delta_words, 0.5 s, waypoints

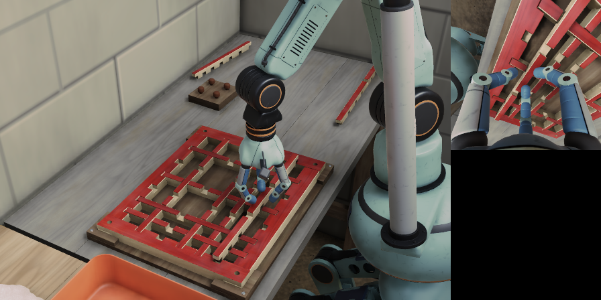R 77 817 995, 5 100 -3, -88 6 48, 32, tips 0 -24 146, 21 12 146, -21 12 146. Base. Camera 889, 0 58 82, 100 0 0

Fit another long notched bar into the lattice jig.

R right 7 down 1 near 4 tipaway 0 open 1t500500500i500500500m500500500 B500500500
